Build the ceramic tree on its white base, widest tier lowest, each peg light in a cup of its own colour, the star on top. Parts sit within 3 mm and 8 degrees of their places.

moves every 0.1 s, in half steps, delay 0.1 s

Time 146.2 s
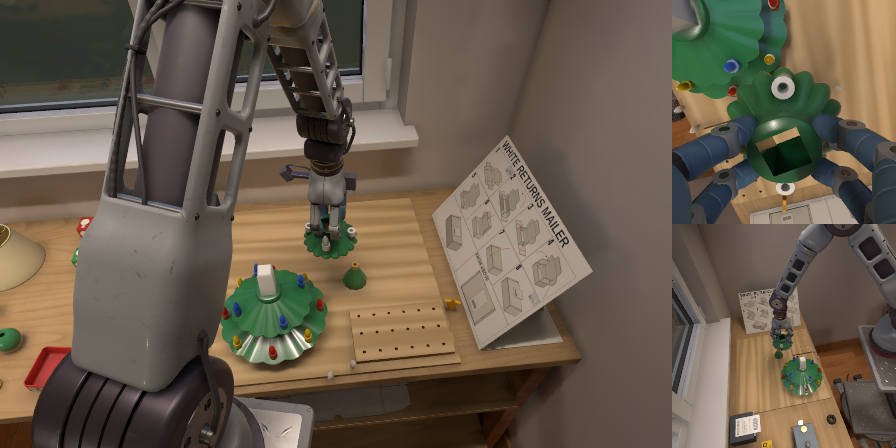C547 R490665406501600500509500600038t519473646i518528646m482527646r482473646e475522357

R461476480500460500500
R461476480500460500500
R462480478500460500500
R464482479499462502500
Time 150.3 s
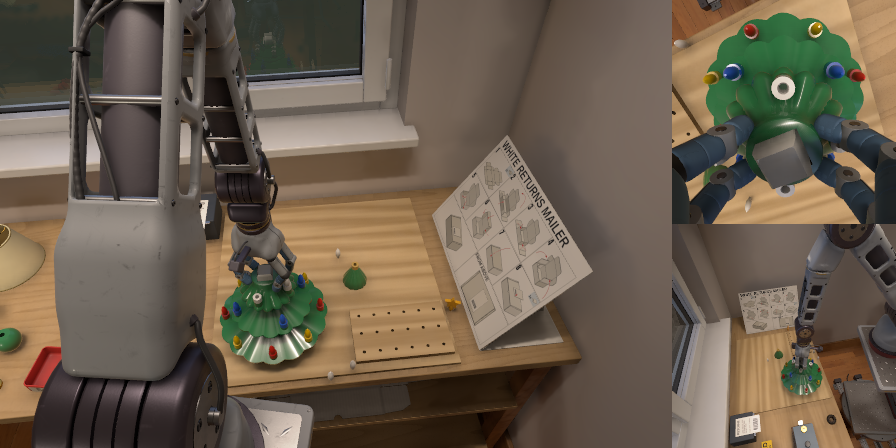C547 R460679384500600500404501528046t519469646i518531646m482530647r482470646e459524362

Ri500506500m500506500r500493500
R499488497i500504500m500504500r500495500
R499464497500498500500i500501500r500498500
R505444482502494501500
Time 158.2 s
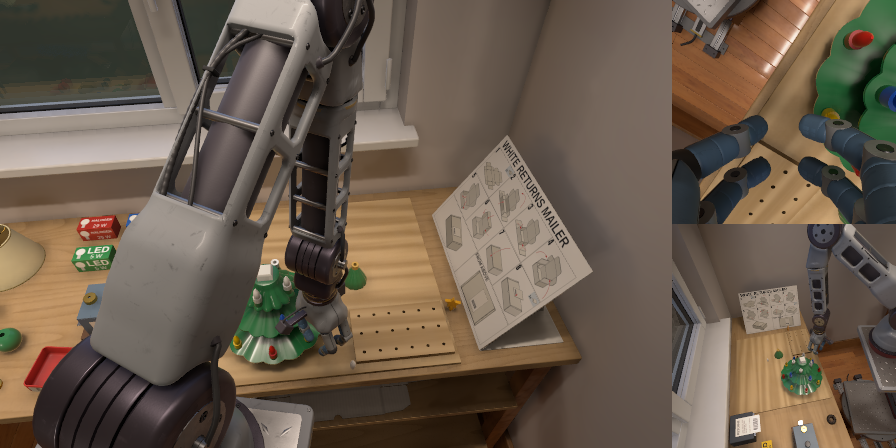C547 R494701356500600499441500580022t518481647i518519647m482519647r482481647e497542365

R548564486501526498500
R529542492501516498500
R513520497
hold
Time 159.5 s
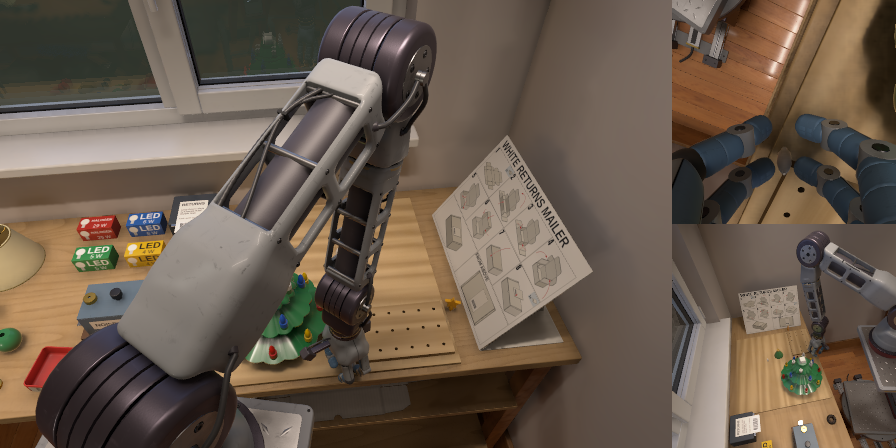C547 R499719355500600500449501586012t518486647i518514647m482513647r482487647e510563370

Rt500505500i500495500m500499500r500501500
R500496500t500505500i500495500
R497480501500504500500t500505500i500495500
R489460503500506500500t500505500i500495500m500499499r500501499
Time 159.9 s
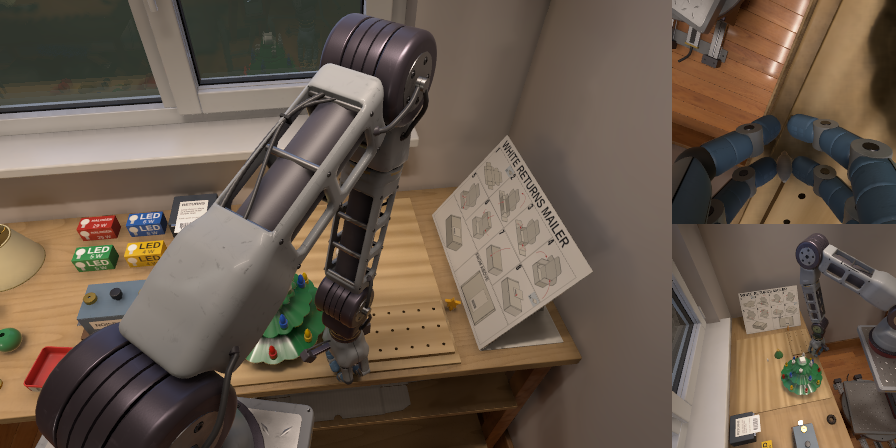C547 R499718355501600500449501586002t518492647i518509647m482513648r482487648e510562370

R474440511500514500500t500501499i500497499m500495498r500505498
R460426520500520500500t500505497i500491495m500487495r500513495
R451416525500524500500i500492496m500489496r500511496
R446412526500524500500t500504498i500494497r500510497
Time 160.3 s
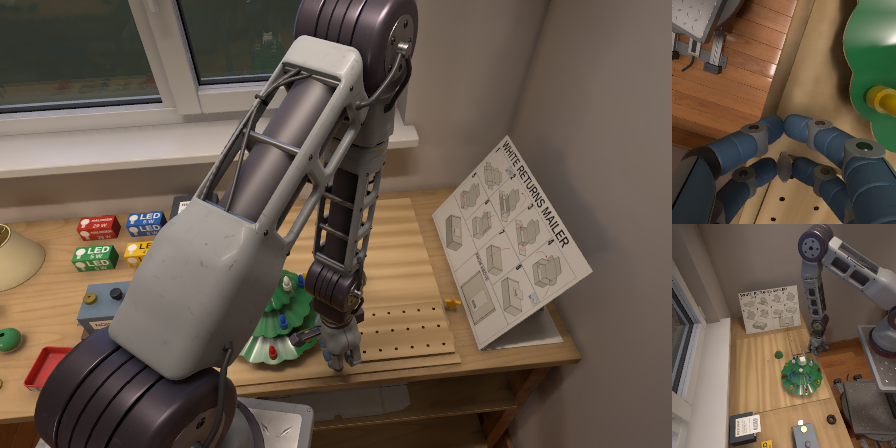C547 R493705358501600500459501591000t518494646i518506646m482512647r482488647e497546368

R443412527501526503500t500502499i500497499m500494498r500506498
R441414528501526503500
R442416531500526500500t500501499i500498499
R439418532500526500500
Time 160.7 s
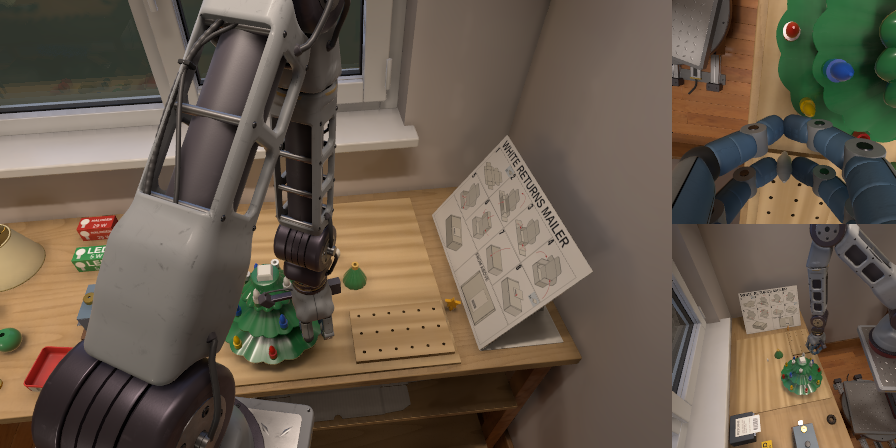C547 R480685364501600500479500598000t518493646i518507646m482512647r482488647e479527361

R437422535499526502500
R433424538499526502500t500502499i500497498
R430430545500526500500
R424440547500526500500
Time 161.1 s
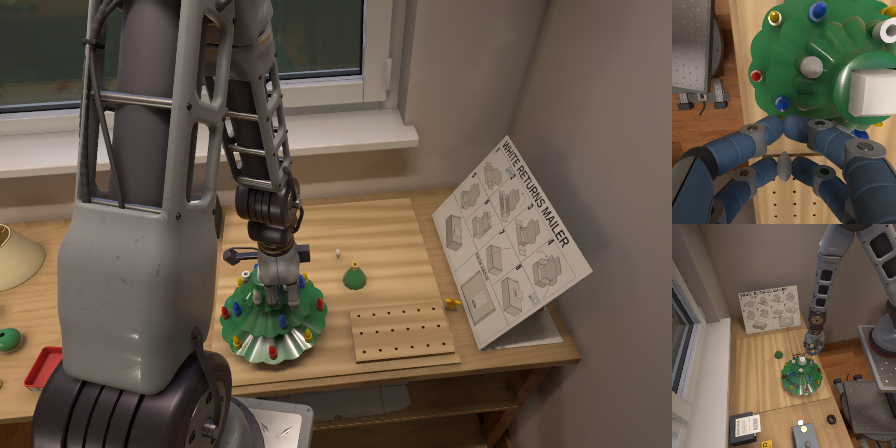C547 R468671371500600500495500600000t518493646i518506646m482512647r482488647e463514349

R421458554500526500500i500497499
R419480557500526500500
R427516559499526502500
R441544553501524503500
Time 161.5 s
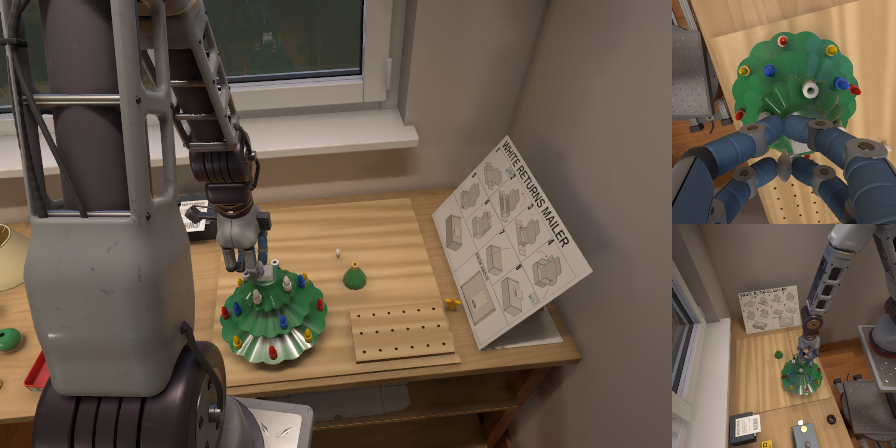C547 R451664382501600500514500599000t518493646i518507646m482512647r482488647e451514349

R464554535502518501500
R485546517502510501500
R496526507
R499510502500502500500
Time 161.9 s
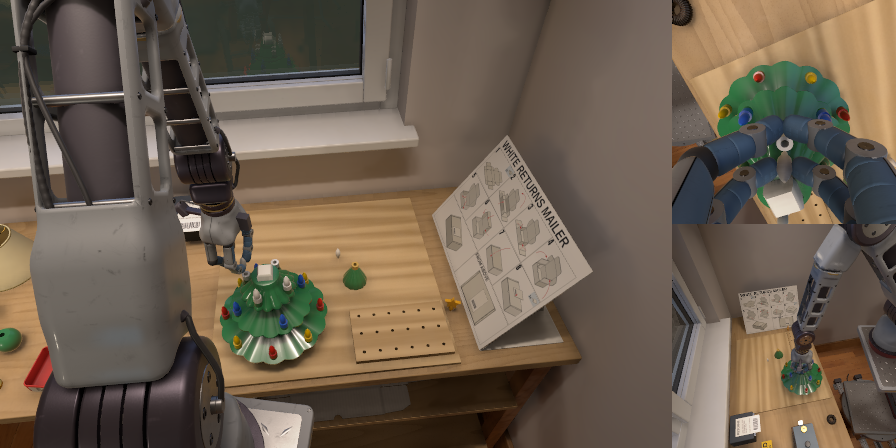C547 R445673388500600500525500597000t518493646i518507646m482512647r482488647e448521358

R500500500
hold
hold
hold
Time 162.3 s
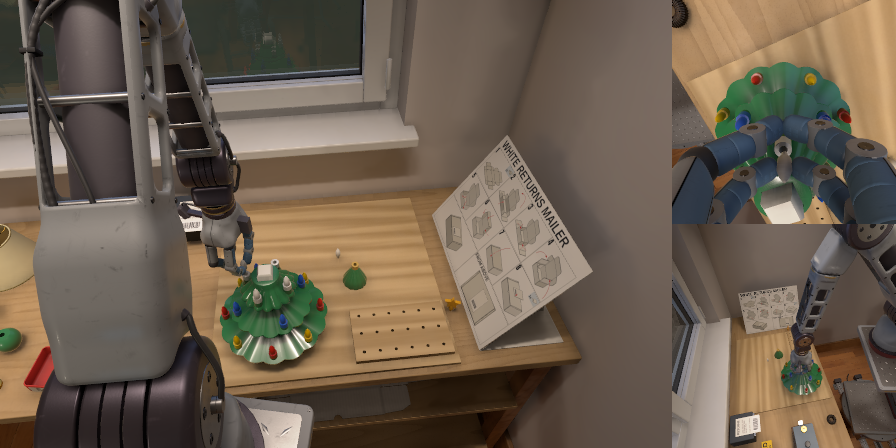C547 R445674388500600500525500597000t518493646i518507646m482512647r482488647e448521358

R501502498
R501506498
R501514498
R500518500
R500518500t500499500i500500499m500496498r500504498
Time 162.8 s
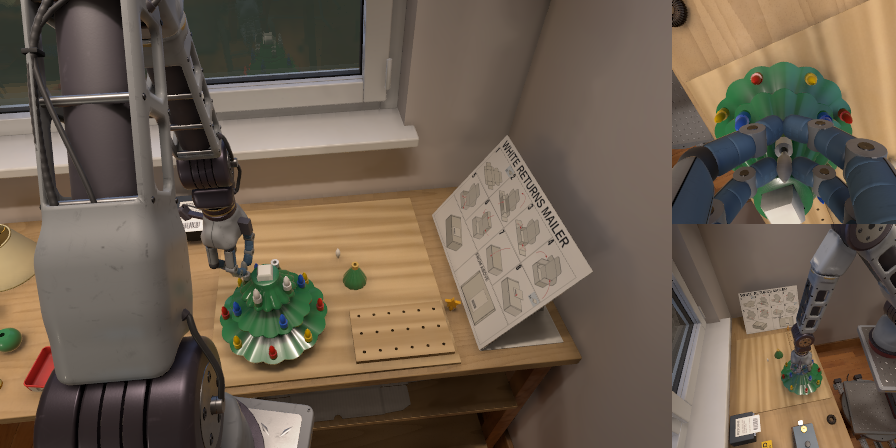C547 R445676388500600500525500597000t518493646i518507646m482512647r482488647e448523360

R500516500t500495500i500505500m500500499r500500499
Rt500492501i500508501m500503500r500497500
Rt500493501i500508502m500503500r500497500
Ri500505501m500503500r500497500
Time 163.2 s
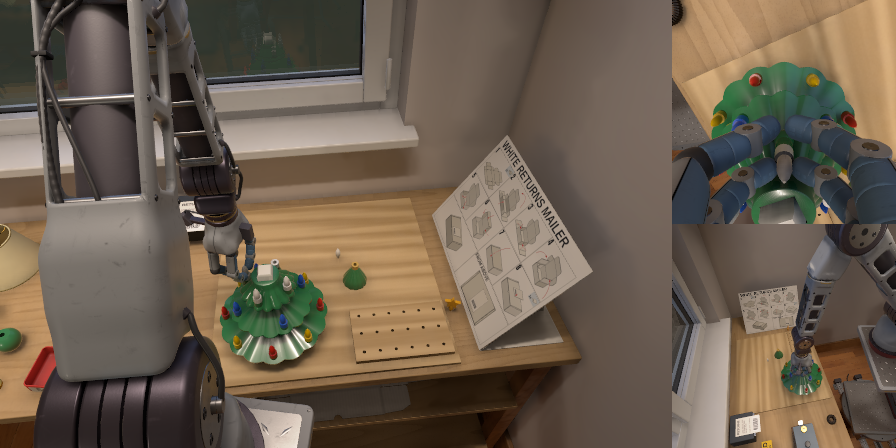C547 R445678388500600500525500597009t518487646i518512646m482514647r482486647e448524362

Rm500501500r500499500
R500496500t500499500i500502500m500501500r500499500
R500474504500506500500t500496500i500504500m500503500r500497500
R504452513500514500500
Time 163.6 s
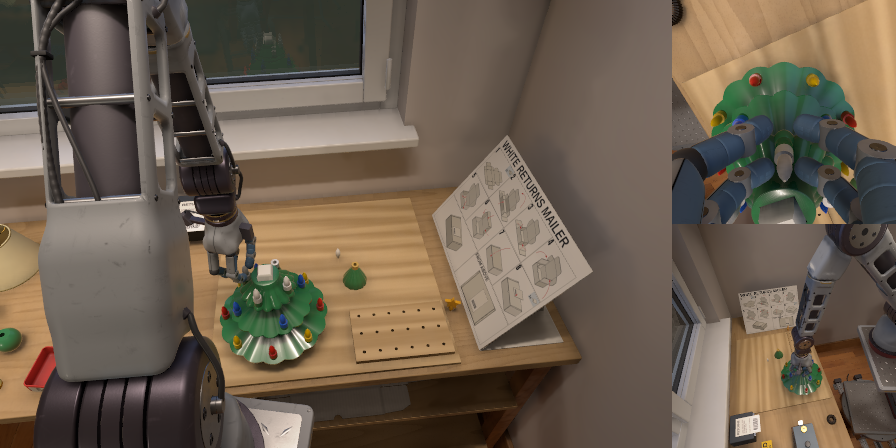C547 R445678388500600500526500597015t518484647i518516647m482516647r482484647e448523360

R521452538502524501500m500503500
R539472565499534502500
R555502577499540502500
R563526579500542500500
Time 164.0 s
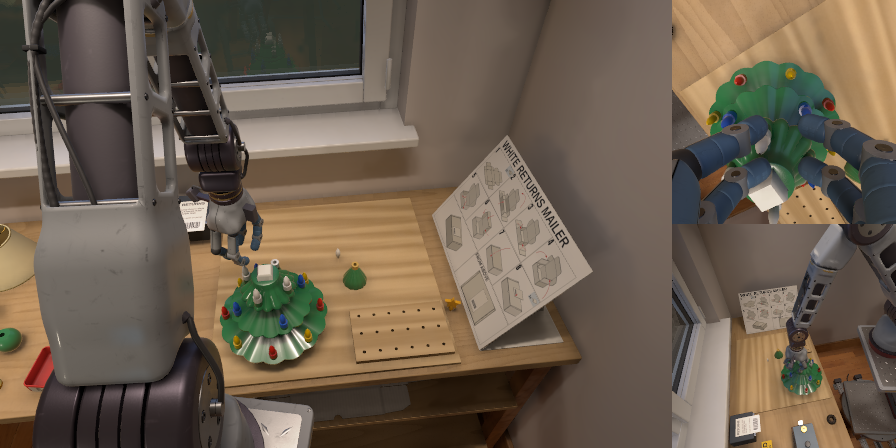C547 R450670398500600500544500590022t518481647i518519647m482519647r482481647e453522359

R567544575500542500500
R568554569500540500500
R569560562501540498500
R569562558501540498500
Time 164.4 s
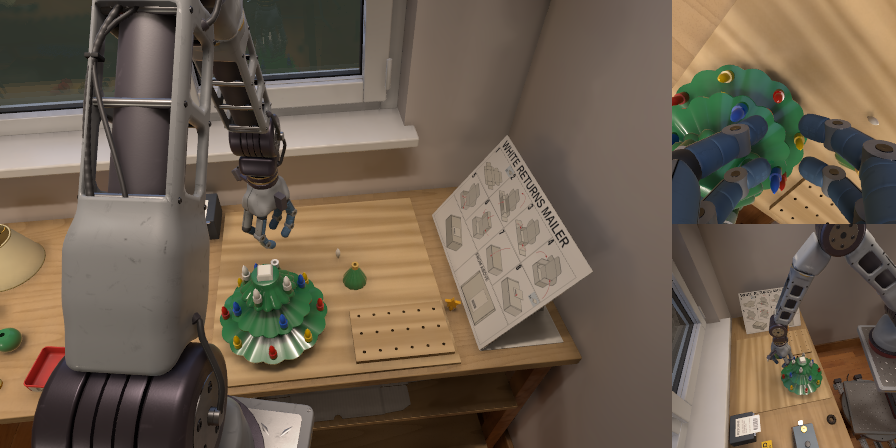C547 R464679413499600499569501573022t518481647i518519647m482519647r482481647e463534371

R569564553501540498500
R568566551500542500500
R567566550502542501500
R567564553503540499500
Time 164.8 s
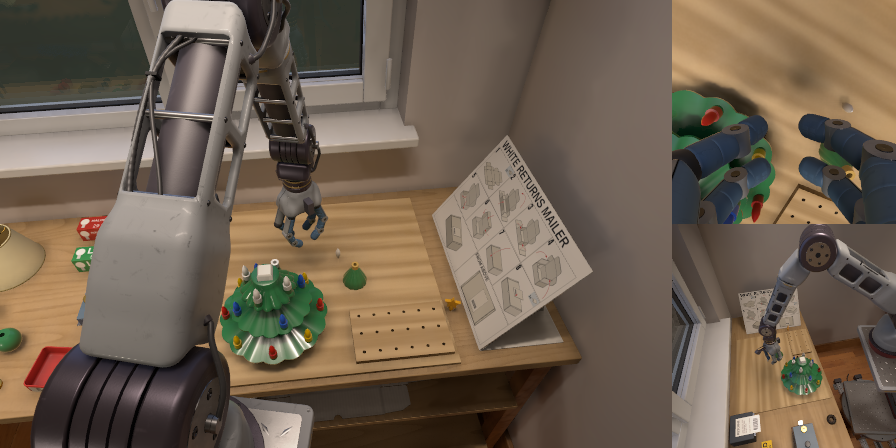C547 R480695426499600499589501546022t518481647i518519647m482519647r482481647e472550380

R566562552501540498500
R561560552501538498500
R546552542500528500500
R527540527502516501500
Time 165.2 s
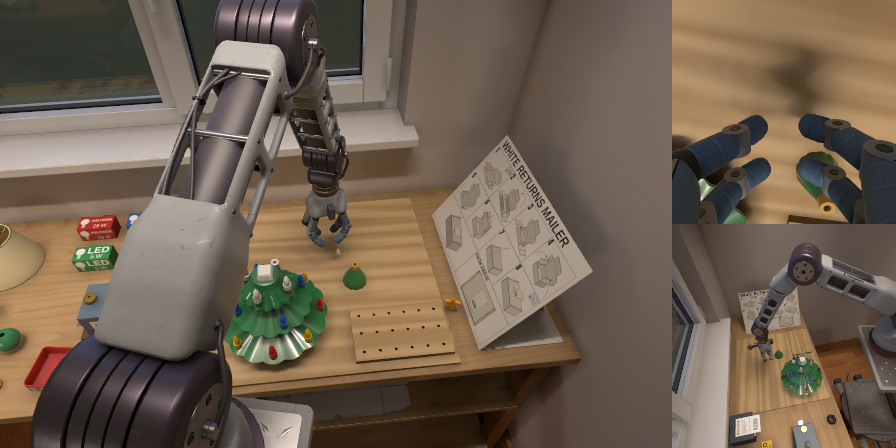C547 R492706435500600500597501523022t518481647i518519647m482519647r482481647e480565385

R512522513503508499500
hold
hold
hold
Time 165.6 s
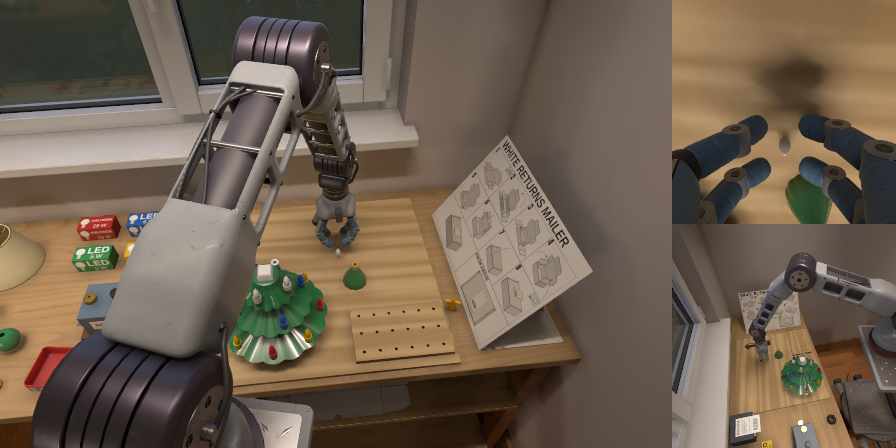C547 R494710438500600500598500518022t518481647i518519647m482519647r482481647e481569386

R501518498
R500538496t500502500i500498500m500498500r500503500
R500548496t500505500i500494500m500494500r500506500
R501542498t500505500
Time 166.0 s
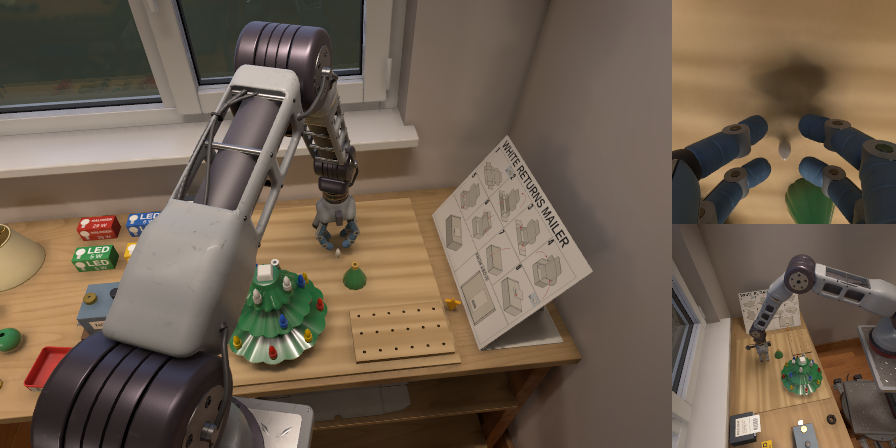C547 R494715437500600500598500518020t518482647i518518647m482518647r482483647e482573387

R500526500t500505500i500494500m500494500r500506500
R500510500t500505500i500494500m500494500r500506500
Rt500505500i500494500m500494500r500506500
R500498500t500505500i500494500m500499499r500501499
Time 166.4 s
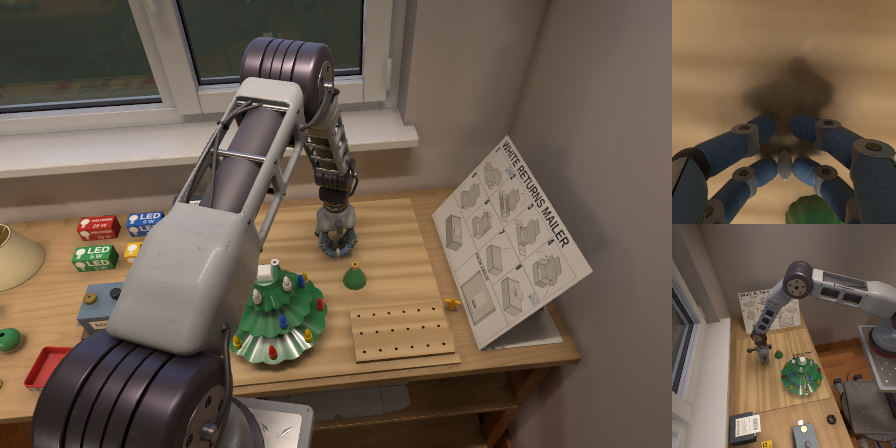C547 R494719437500600501598500518006t518489647i518511647m482513648r482488648e482576388

R497486496t500505500i500494500
R493472492500502500500t500501499i500498499m500495498r500505498
R482454477500508500500t500504497i500493496m500488496r500512496
R470444462498514499500t500509495i500486492m500481492r500519492
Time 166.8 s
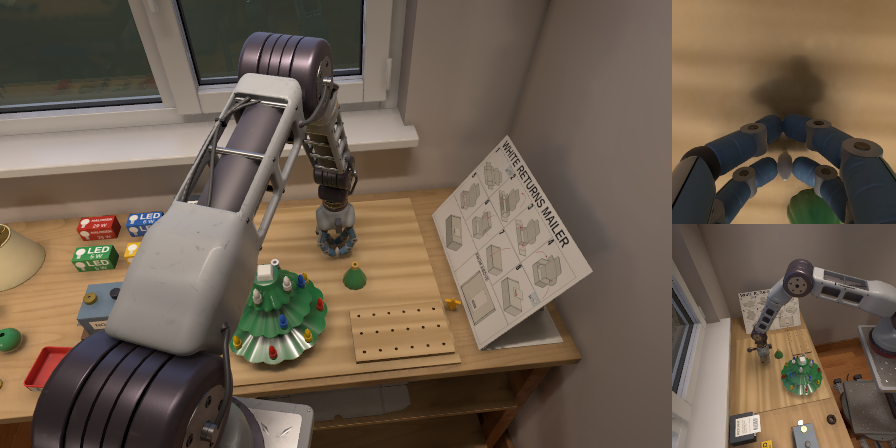C547 R493715436500600501599500517000t518492647i518506647m482513647r482488647e481570387

R460434450498518499500t500514493i500479488m500474487r500526487
R454428445500518500500t500508497i500488494m500483493r500517493
R453424442499520502500t500500499i500498499m500492497r500508497
R455424443497520501500i500499499
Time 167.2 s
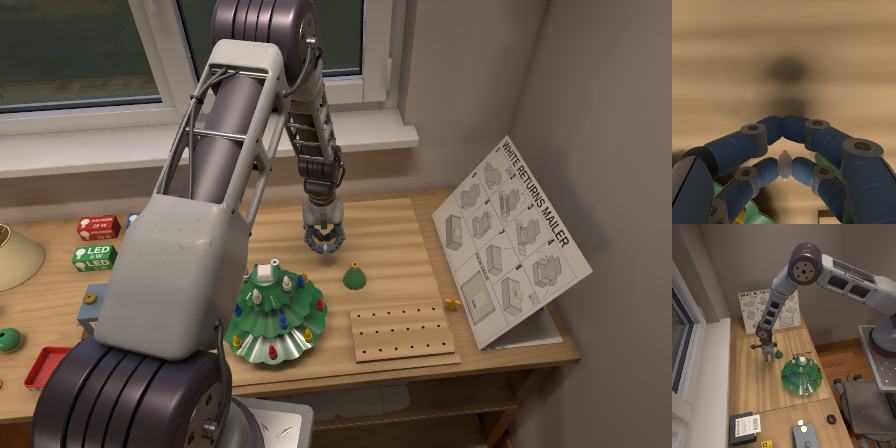C547 R485701425500600501600500505000t518493646i518505645m482512647r482489647e475552380

R457426444497520501500t500500499m500492497r500508497
R455424443500520500500
R455426443500520500500
R453428442498520499500t500502500
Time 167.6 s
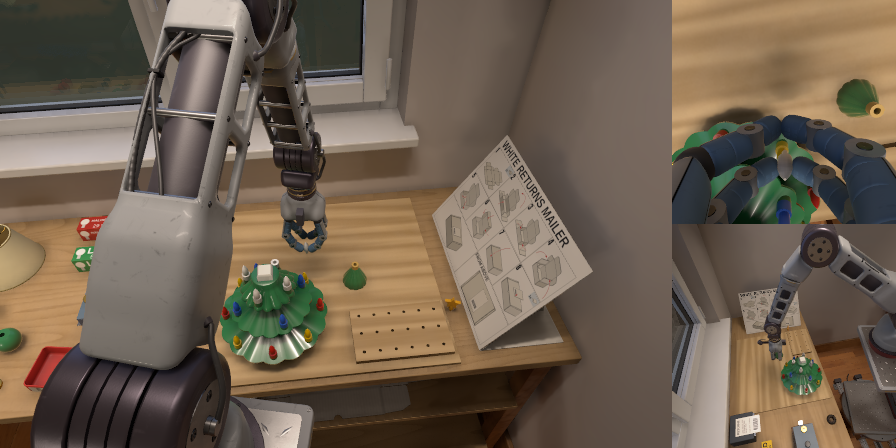C547 R476685413500600501599500490000t518492645i518505645m482512647r482489647e468535371

R453436442497518501500
R453446442497516501500
R466472458497512501500i500497499
R478498473
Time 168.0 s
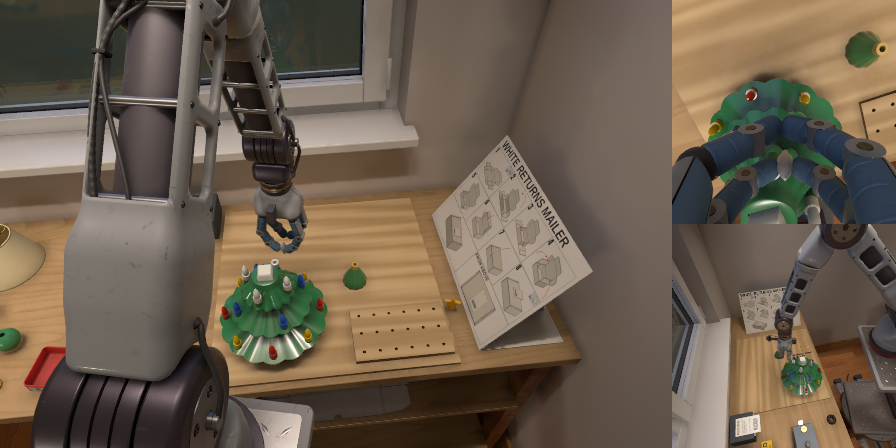C547 R466673401500600500597500477000t518492646i518506645m482512647r482489647e462524361

R490508488500504500500t500502499
R497502496500502500500
R500500500
hold
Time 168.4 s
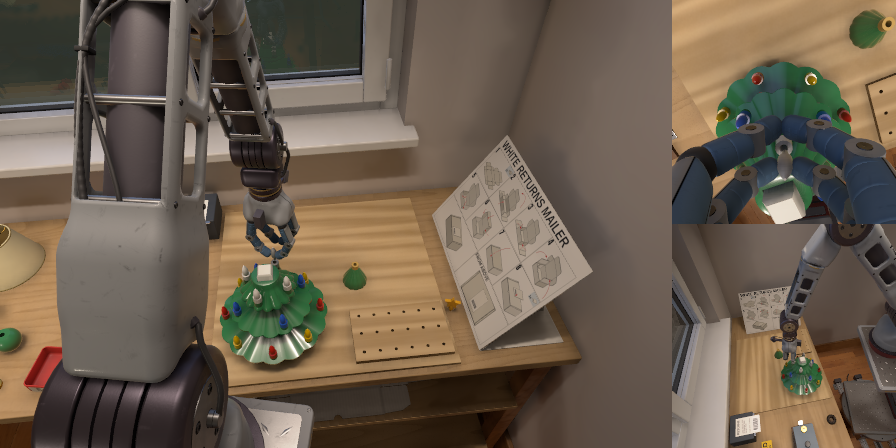C547 R464673399500600499597500475000t518492646i518506646m482512647r482489647e461524361

hold
hold
R498506499
R498512499
R498516499
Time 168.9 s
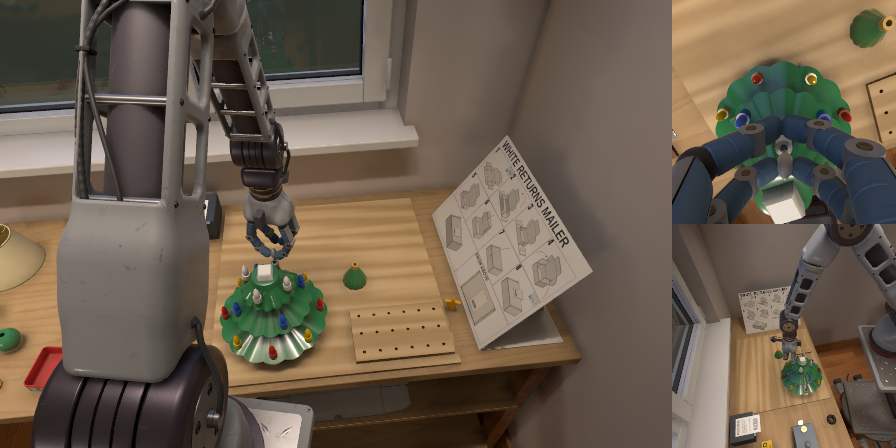C547 R464675399500600499597500475000t518492646i518506646m482512647r482489647e461525362

R498518499
R500518500t500499500i500500499m500495498r500505498
R499516502t500495501i500505501m500500499r500500499
Rt500493501i500509501m500503499r500496499
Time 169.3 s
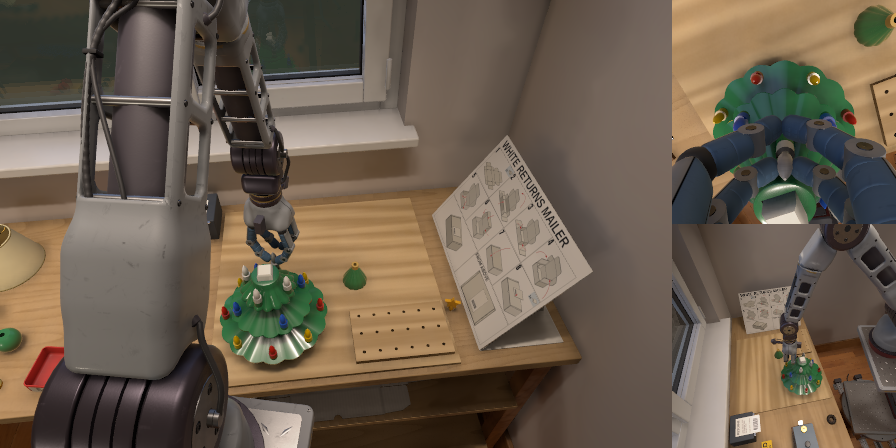C547 R464678399500600499597500475000t518492646i518506645m482512647r482488647e461527365

Ri500509501m500503499r500496499
Rt500496500m500503500r500496500
Rm500501500r500498500
R500498500i500502500m500501500r500499500
